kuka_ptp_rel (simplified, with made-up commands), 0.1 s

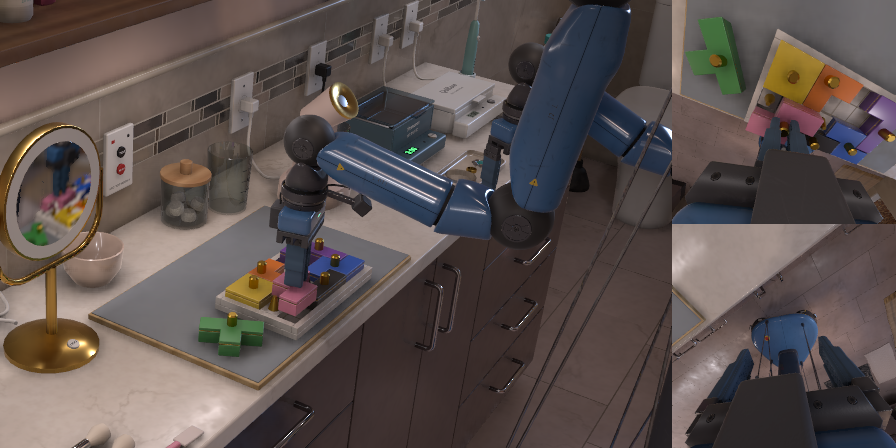R joints -28 1 113 0 -114 28, 387 -52 992, 0 0 -100, 0 -100 0, 94. L joints 38 1 105 0 -106 0, 362 434 947, 0 0 -100, 61 -80 0, 14. Torso joints 816. Base. Camera -807 1382 1783, 68 -59 -44, -61 -78 10

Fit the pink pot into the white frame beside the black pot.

L: PTP_REL {A1 0.01, A2 -0.24, A3 -0.71, A4 -0.01, A5 0.95, A6 -0.01}
L: GRIP(0.0)
